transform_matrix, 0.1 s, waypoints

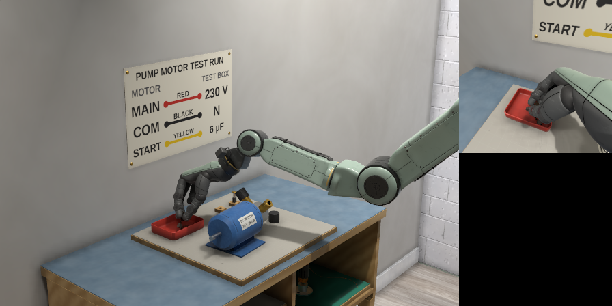R 852 74 62, 13 48 -87, 97 -26 0, 0, tips 20 48 148, 30 65 149, 8 67 149, -13 50 73. Base. Camera 37 1484 751, 42 -86 -30, -90 -44 0
matrix: 0.226 0.965 0.130 0.852 0.837 -0.261 0.482 0.074 0.499 0.000 -0.867 0.062; gripper: 0.000; thumb: 0.020 0.048 0.148; index: 0.030 0.065 0.149; middle: 0.008 0.067 0.149; ring: -0.013 0.050 0.073
base: 0.000 0.000 0.000

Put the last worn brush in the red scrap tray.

matrix: 0.227 0.965 0.128 0.851 0.837 -0.261 0.482 0.071 0.499 -0.002 -0.867 0.061; thumb: 0.019 0.049 0.147; index: 0.031 0.065 0.150
